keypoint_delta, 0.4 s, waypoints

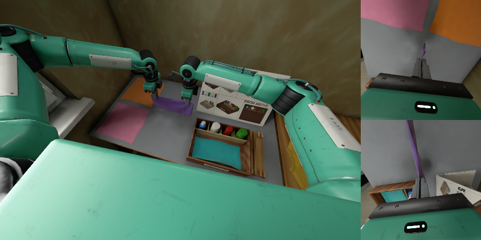R 40 504 436, -1 100 0, 25 0 97, 2. L -139 505 482, 0 100 -1, 26 1 97, 2. Base. Head 12 57. Camera 656, 0 84 54, 100 0 0

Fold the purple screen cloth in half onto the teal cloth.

R490453441502500504500501496 L490453442498499496501499504 B500500500 E500500
